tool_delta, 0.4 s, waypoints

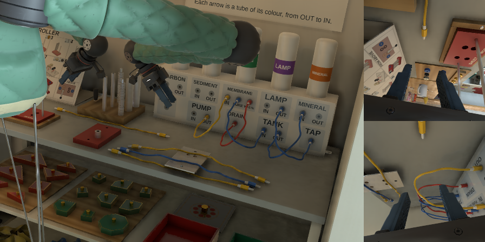R 10 544 1551, 62 77 -14, 23 -1 97, 49. L -385 549 1710, -55 77 32, -51 0 -86, 42. Base. Camera 1535, 3 37 93, 100 -9 0

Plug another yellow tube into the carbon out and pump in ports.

R568508530507499507499 L512502574495500493500 B500500500
